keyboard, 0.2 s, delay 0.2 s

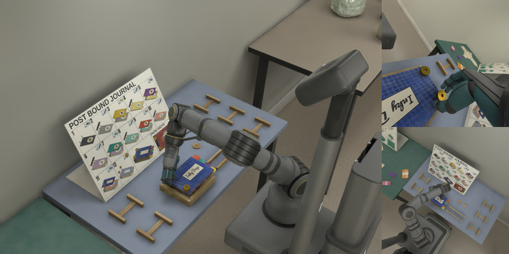R -24 1199 1163, 1 100 0, -36 1 -93, 29, tips 13 18 105, 18 60 105, 4 60 105. Base. Camera 1264, 2 64 76, 100 -4 0

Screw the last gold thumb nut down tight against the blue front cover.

> a1 f1 w1 q17
